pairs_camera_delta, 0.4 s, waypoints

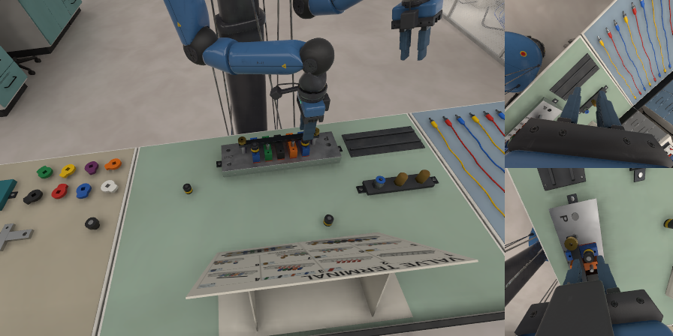R 155 -107 732, 8 60 80, 10 79 -60, 31. L 427 -303 679, 31 74 60, 64 31 -71, 31. Base. Camera 659, -7 -59 -80

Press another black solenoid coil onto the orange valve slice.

R: position x=-1 y=-7 z=-9 rotation rx=+0.0 ry=-0.1 rz=+0.2 | L: position x=+0 y=+0 z=+0 | base forward=+0 left=+0 turn_left=+0.0
